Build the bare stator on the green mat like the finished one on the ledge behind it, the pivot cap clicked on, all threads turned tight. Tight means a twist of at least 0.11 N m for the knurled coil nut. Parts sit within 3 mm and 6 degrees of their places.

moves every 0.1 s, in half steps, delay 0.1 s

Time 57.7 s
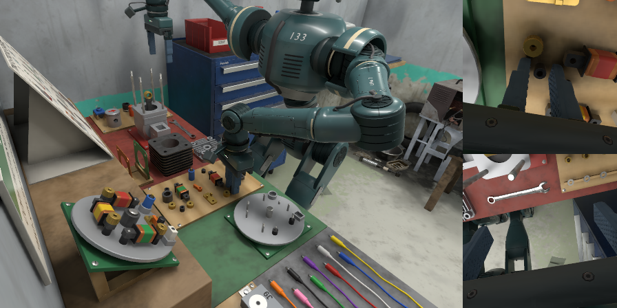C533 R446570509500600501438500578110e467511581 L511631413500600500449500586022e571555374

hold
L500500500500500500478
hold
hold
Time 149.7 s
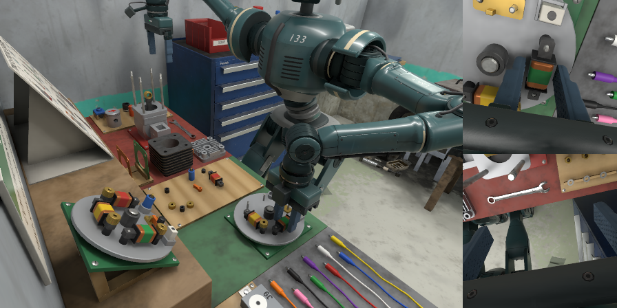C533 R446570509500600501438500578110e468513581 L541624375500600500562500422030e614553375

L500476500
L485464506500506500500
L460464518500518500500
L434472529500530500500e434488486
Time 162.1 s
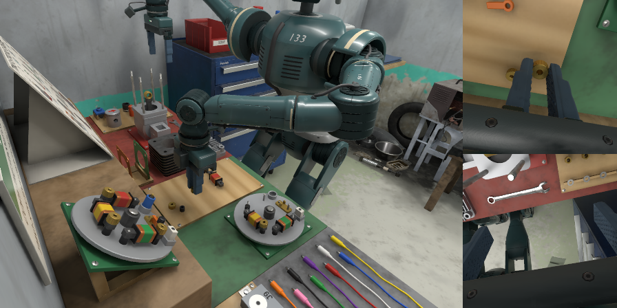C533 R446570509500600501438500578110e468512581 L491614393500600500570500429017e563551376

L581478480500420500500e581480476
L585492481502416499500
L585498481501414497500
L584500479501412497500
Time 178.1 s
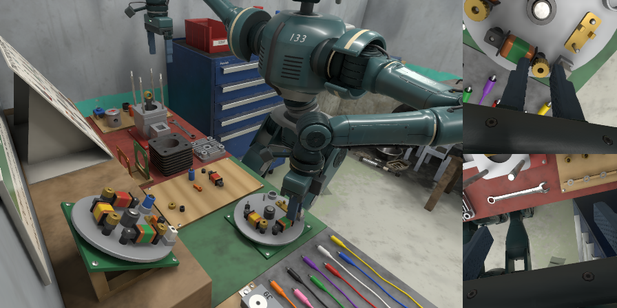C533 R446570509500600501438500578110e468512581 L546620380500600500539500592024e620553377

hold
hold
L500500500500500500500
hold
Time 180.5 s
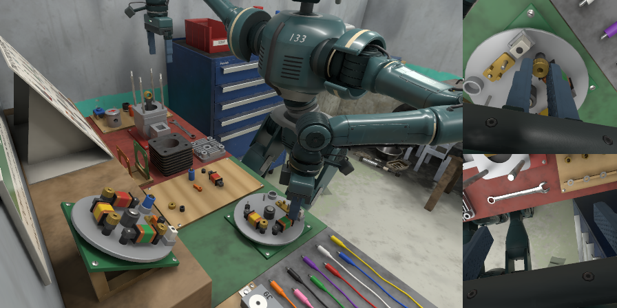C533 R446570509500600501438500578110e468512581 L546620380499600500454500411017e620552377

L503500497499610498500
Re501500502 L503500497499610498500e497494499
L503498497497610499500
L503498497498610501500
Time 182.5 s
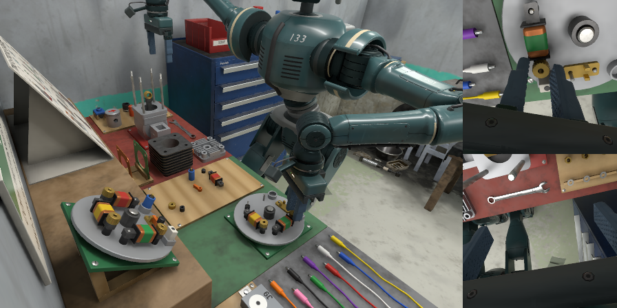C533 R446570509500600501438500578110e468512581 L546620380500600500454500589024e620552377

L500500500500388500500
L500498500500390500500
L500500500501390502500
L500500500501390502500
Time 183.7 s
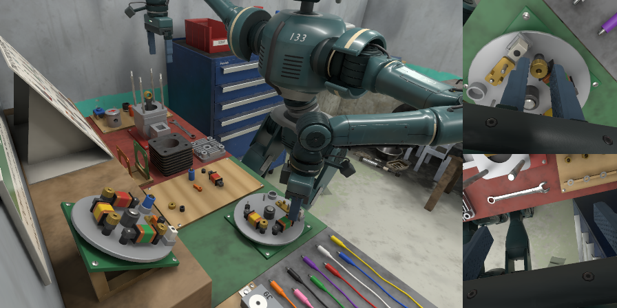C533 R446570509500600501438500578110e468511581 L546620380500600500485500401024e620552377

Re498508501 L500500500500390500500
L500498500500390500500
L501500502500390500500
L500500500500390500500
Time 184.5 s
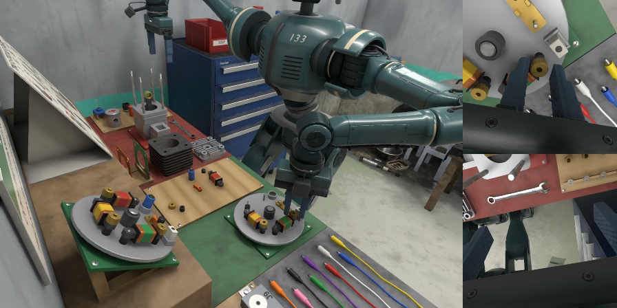C533 R446570509500600501438500578110e467512581 L546620380500600500600500496024e620552377

L500500500500390500500
L500500500500390500500
L500500500500390500500
L500500500500392500500
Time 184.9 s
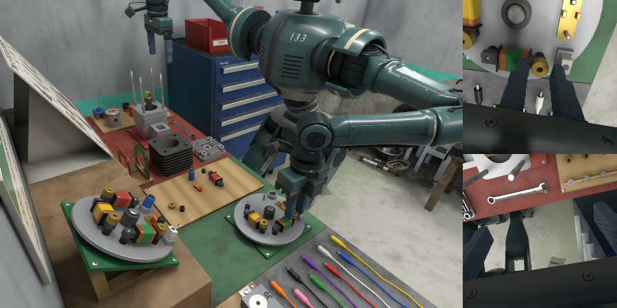C533 R446570509500600501438500578110e467512581 L546620380500600500570500571024e620553377

L500502500500402500500e499496498
L500500500500440500500
L500500500500478500500
L500500500
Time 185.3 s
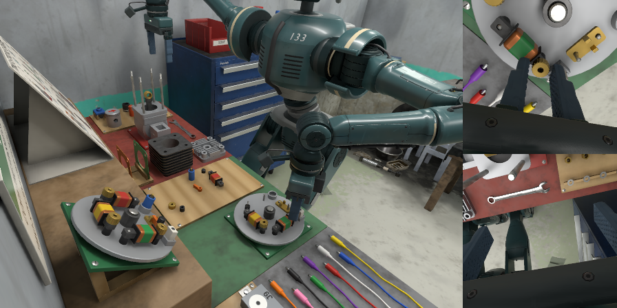C533 R446570509500600501438500578110e467512581 L546620380500600500530500595024e620552377

hold
L500500500500502500476
L500500500500506500500
L500500500500518500500
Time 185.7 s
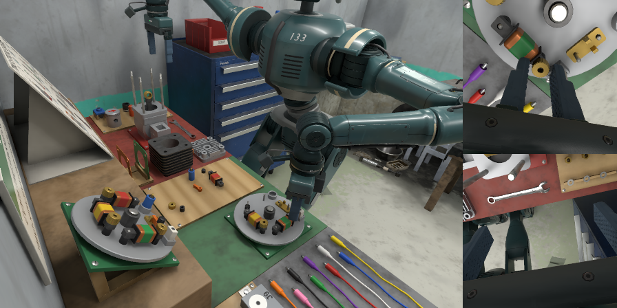C533 R446570509500600501438500578110e467512581 L546620380500600500532500595024e620552377

L500500500500554500500
L500500500500592500500
L500500500500608500500
L500500500500610500500
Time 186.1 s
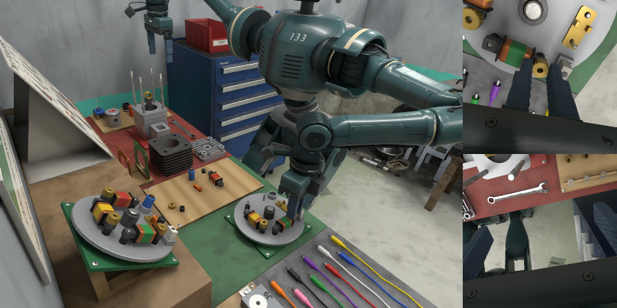C533 R446570509500600501438500578110e467512581 L546620380500600500579500561017e620552377

L500500500500610500500e501496497
L500500500500610500500
L502500499500610500500
L502500499500610500500
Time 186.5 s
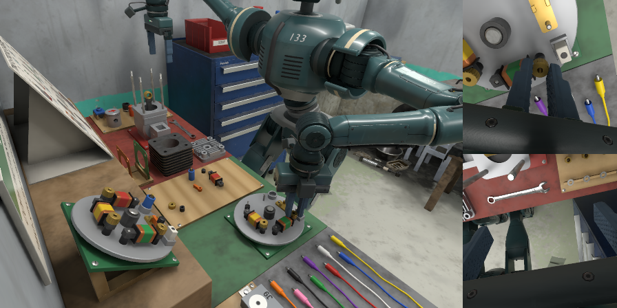C533 R446570509500600501438500578110e467512581 L546620380500600500598500482017e620552377

L502500499498610501500
Re502500499 L502500499498610501500e500494500
L502500499500610500500
L502500499500610500500
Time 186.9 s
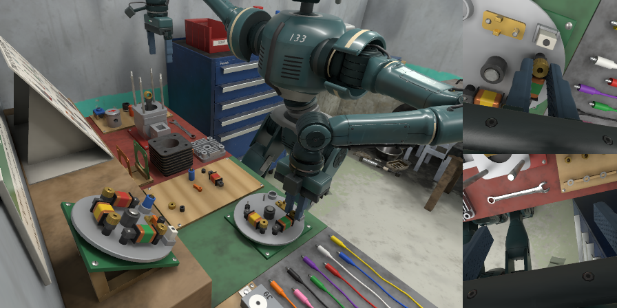C533 R446570509500600501438500578110e468512581 L546620380500600500553500415017e620552377

L502500499500610500500
L502500499500610500500
L502500499499610498500
L502498499499610498500e499496498
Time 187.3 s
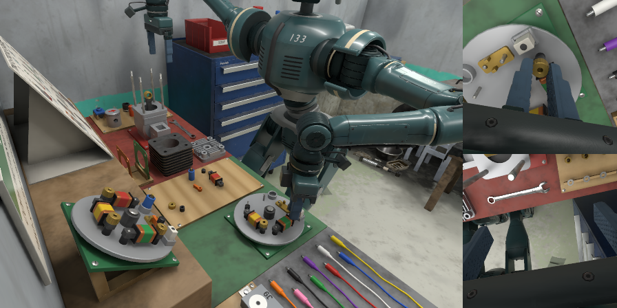C533 R446570509500600501438500578110e468512581 L546620380500600500483500401017e620552377

L503498497500610500500
L501498497500610500500
L501498497498610501500
L501498497498610501500
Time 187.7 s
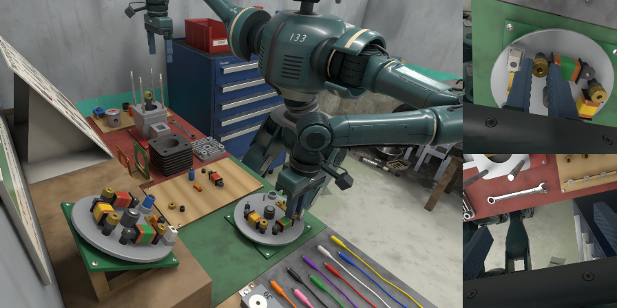C533 R446570509500600501438500578110e468512581 L546620380500600501410500456017e620552377

Re502500499 L501498497498610501500e500494500
L501498497498612501500
L501498497498610501500
L501498497498610501500
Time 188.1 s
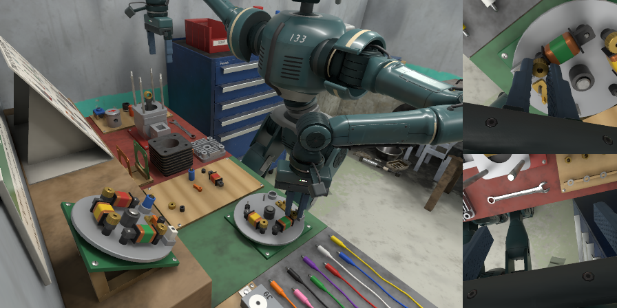C533 R446570509500600501438500578110e468512581 L546620380500600501407500537017e620551377

L501498497498610501500
L501498497498610501500
L501498497498608501500e499494498
L501498497500600500500
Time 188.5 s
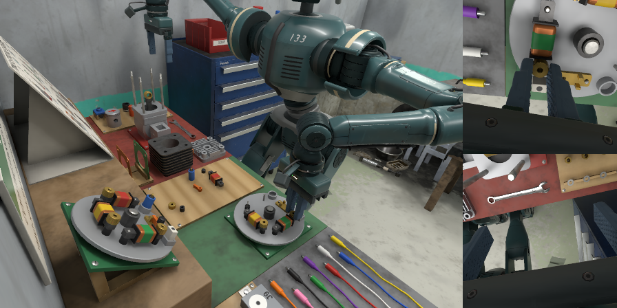C533 R446569509500600501438500578110e468512581 L546620380500600500464500593017e620551377

L499498498499562498500
L499498498498522501500
L499498498498504501500
hold
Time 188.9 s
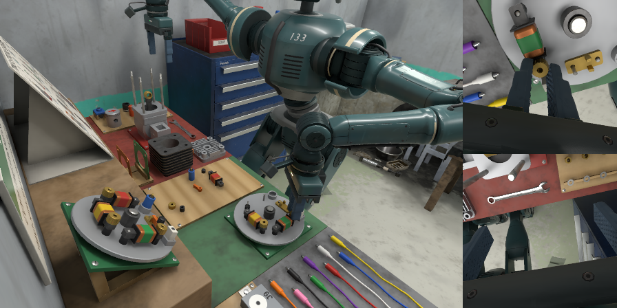C533 R446570509500600501438500578110e468511581 L546620380500600500492500600017e620551377

L499498498500498500510
L499498498500494500507
L500500500500482500500
L500500500500446500500
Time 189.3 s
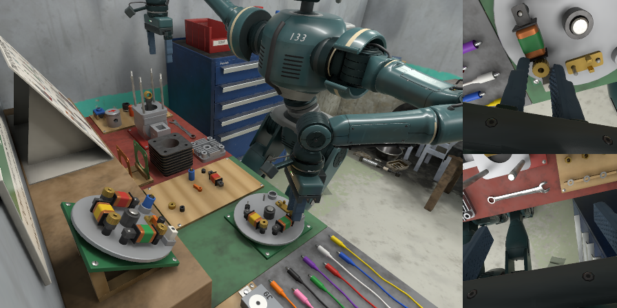C533 R446570509500600501438500578110e468511581 L546620380500600500486500599024e620551377

L500500500500408500500
L500500500500392500500
L503500501500390500500
Re502500499 L501500502500390500500e500496500
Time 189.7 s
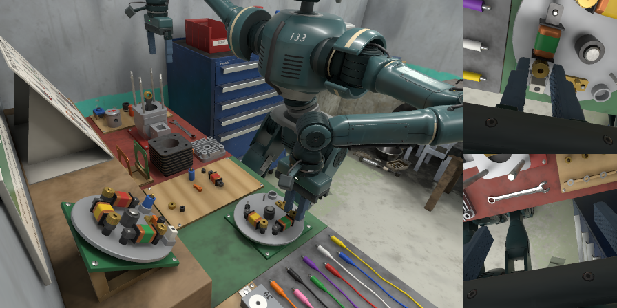C533 R446570509500600501438500578110e468511581 L546620380500600500422500562024e620552377

L500500500500390500500
L500500500500390500500
L500502500500390500500
L500500500501390502500
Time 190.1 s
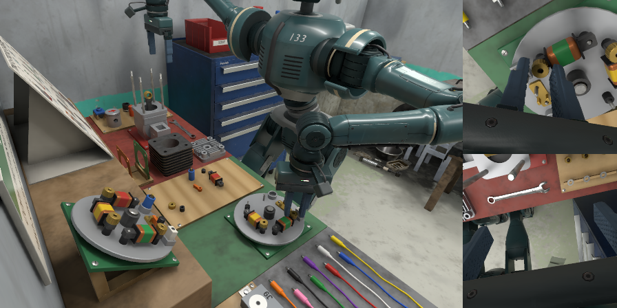C533 R446570509500600501438500578110e468511580 L546620380500600500401500484024e620552377

L500500500501388502500
Re502500499 L500500500500390500500e500494500
Re498508501 L500500500500390500500
L500498500500390500500
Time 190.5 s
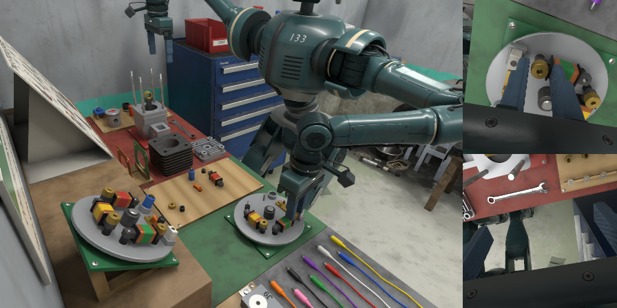C533 R446570509500600501438500578110e468512580 L546620380500600500446500416024e620551377

L500500500500390500500
L500500500500388500500
L500500500500390500500
L500500500500396500500
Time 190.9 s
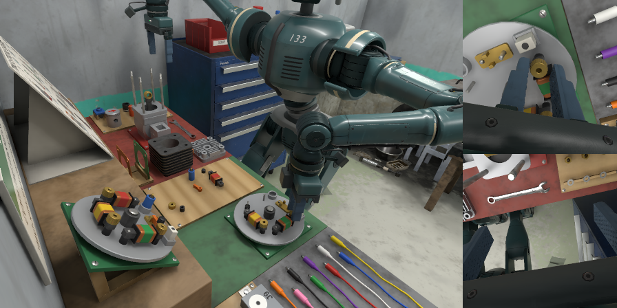C533 R446570509500600501438500578110e468512581 L546620380500600500516500401024e620552377

L500500500501408502500e499496498
L500500500501444502500
L500500500500480500500
hold
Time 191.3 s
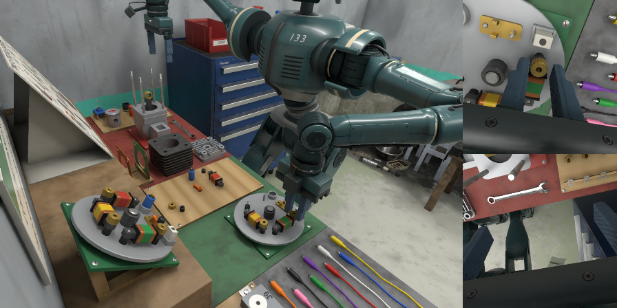C533 R446570509500600501438500578110e468512581 L546620380500600500565500424024e620552377

hold
L500500500500506500476
L500500500500518500500
L500500500500556500500
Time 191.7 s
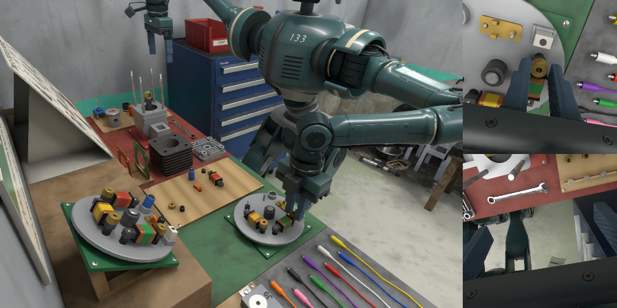C533 R446570509500600501438500578110e468512581 L546620380500600500561500420017e620552377

L502500499500592500500
L502500499500606500500
L502500499500610500500
L502500499500610500500
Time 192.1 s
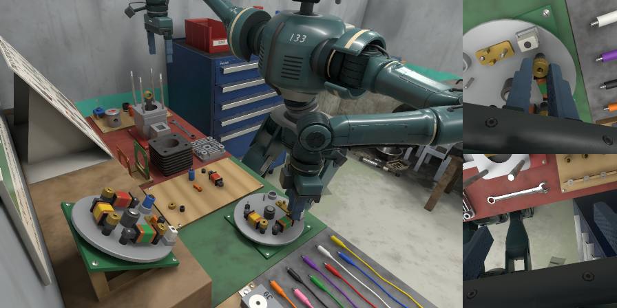C533 R446570509500600501438500578110e468512581 L546620380500600500490500401017e620552377

L502500499498610501500e499494498
L501500497498610501500
L501500497497610499500
L501500497499610498500
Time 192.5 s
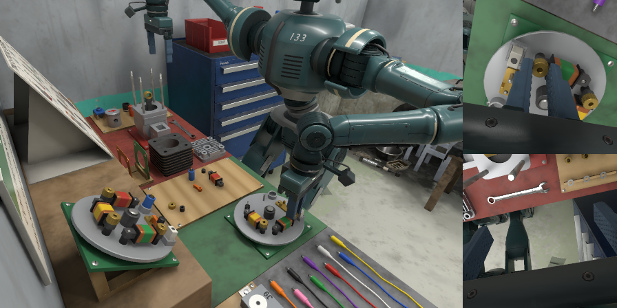C533 R446570509500600500438500578110e468512581 L546620380500600500420500440017e620552377

L500500500500612500500
L500500500500612500500
Re502500499 L500500500500612500500e500494500
L501500502500612500500
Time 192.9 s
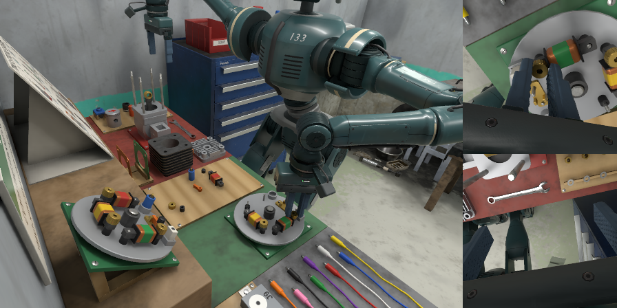C533 R446570509500600501438500578110e468512581 L546620380500600500402500519017e620551377

L503500501500612500500
L502500499500612500500
L502500499497608499500
L502500499497590499500
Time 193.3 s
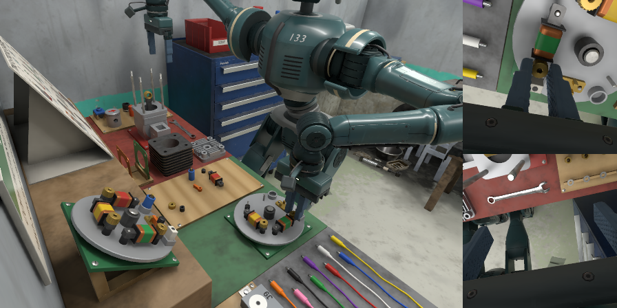C533 R446570509500600501438500578110e468512581 L546620380500600500448500586017e620552377

L502500499500568500500
L501500497500548500500
L501500497500534500500
L501500497499522498500
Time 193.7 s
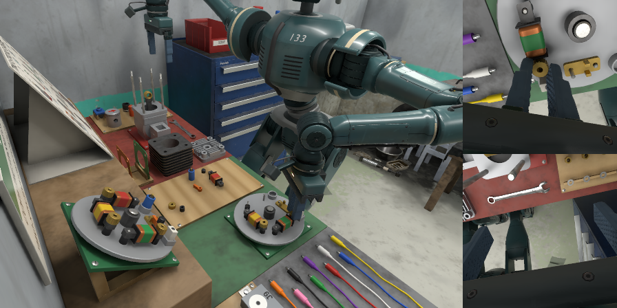C533 R446570509500600501438500578110e468512581 L546620380500600500483500598017e620552377

L501500497499512498500
L499500498498506501500
hold
hold
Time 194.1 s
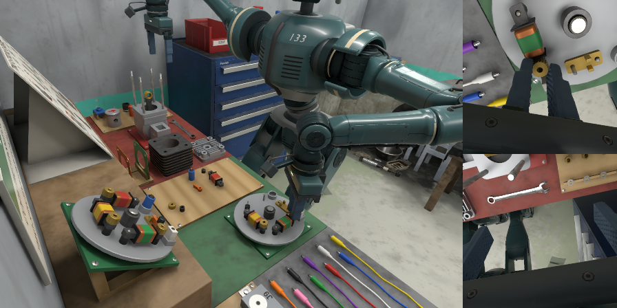C533 R446570509500600501438500578110e468512581 L546620380500600500491500600017e620552377

L501500497500494500510e499494498
L501500497500482500507e497494497
L500500500500448500500
L499500503500414500500
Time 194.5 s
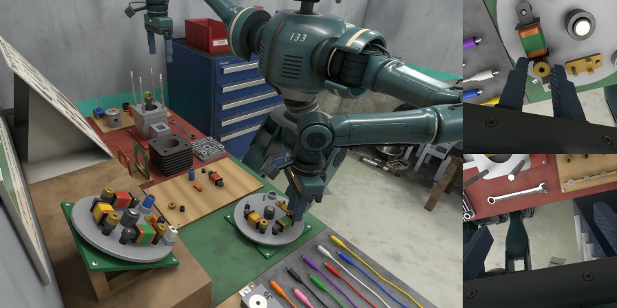C533 R446570509500600501438500578110e468512581 L546620380500600500480500598024e620551377

L500500500500400500500
L500500500500398500500
L500500500500398500500
Re502500499 L500500500500396500500e500496500
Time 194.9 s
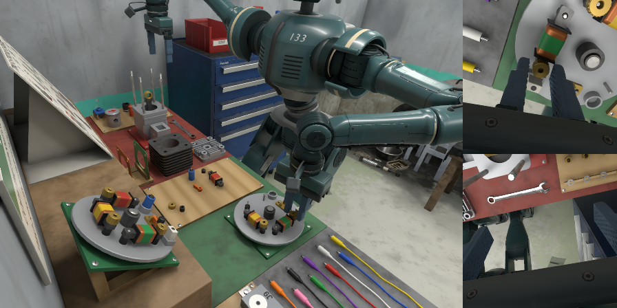C533 R446570509500600501438500578110e468512581 L546620380500600500419500558024e620552377

L500500500500396500500
L500500500501396502500
L500500500501398502500
L500500500500396500500
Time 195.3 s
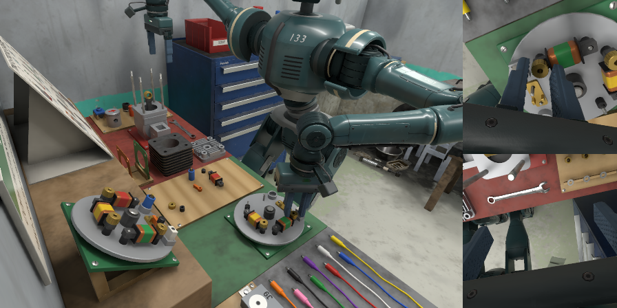C533 R446570509500600501438500578110e468512580 L546620380500600500403500474024e620552377

L500500500500396500500
L500500500500400500500e499496498
Re498506501 L500500500500416500500
L500500500500438500500
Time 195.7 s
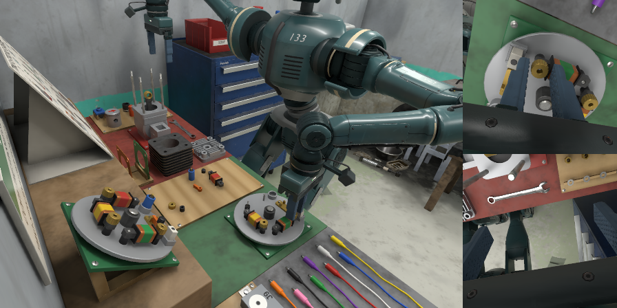C533 R446570509500600501438500578110e468512581 L546620380500600499445500417024e620552377

L500500500500466500500
hold
hold
hold
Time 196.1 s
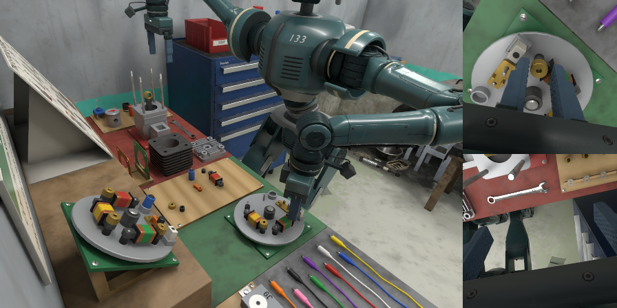C533 R446570509500600501438500578110e468512581 L546620380500600499458500409024e620552377

L500500500500506500476
L500500500500518500500
L500500500500548500500e499494498
L500500500500580500500
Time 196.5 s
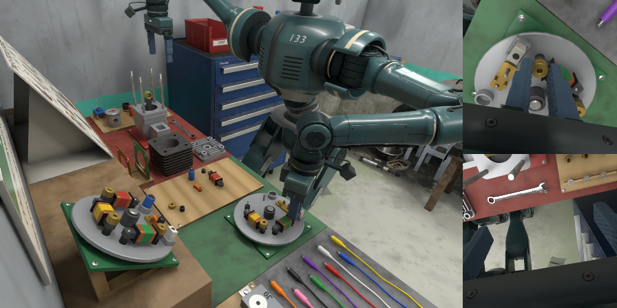C533 R446569509500600501438500578110e468512581 L546620380500600500443500418017e620552377

L500500500500596500500
L500500500500598500500
L500500500500596500500
L500500500500596500500
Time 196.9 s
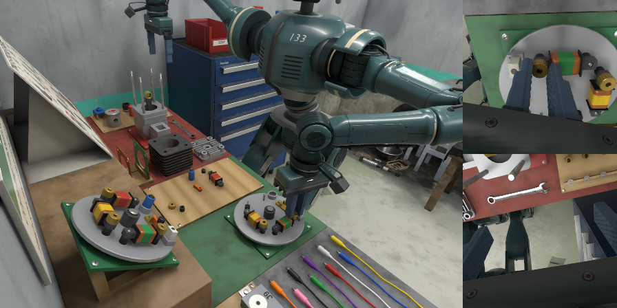C533 R446570509500600501438500578110e468512581 L546620380500600500403500476017e620552377

Re502500499 L500500500500598500500e497494499
L502500499500598500500
L503500501500598500500
L503500501499598498500
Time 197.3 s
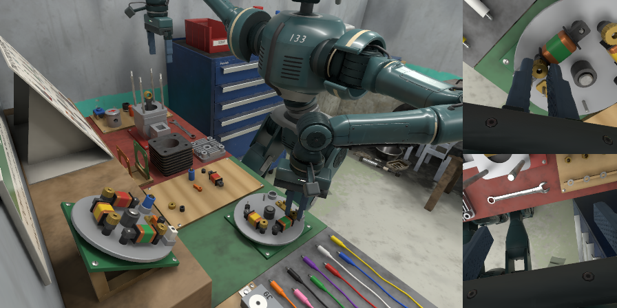C533 R446570509500600501438500578110e468512581 L546620380499600500408499539017e620551377

L502500499499598498500
L502500499499596498500
L502500499500582500500
L502500499500566500500
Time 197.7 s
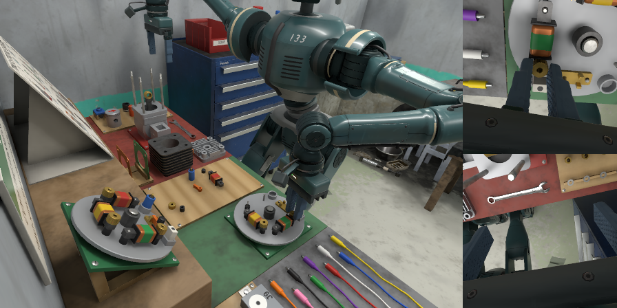C533 R446570509500600501438500578110e468512581 L546620380500600500462500592017e620552377

L501500497498548501500e499494498
L501500497498534501500
L499500498500522500500
L501500497499512498500
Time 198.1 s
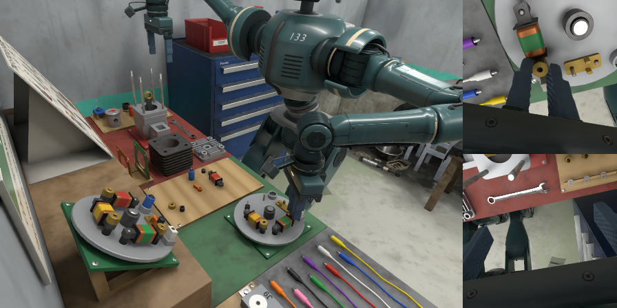C533 R446570509500600501438500578110e468511581 L546620380500600500489500599017e620551377

hold
L499500498498502501500
hold
L499500498500500500500
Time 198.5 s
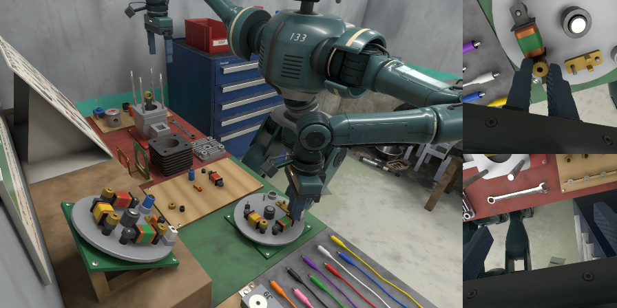C533 R446570509500600501438500578110e468512581 L546620380500600500491500600017e620551377

hold
hold
L501500497500500500510
L501500497500500500507
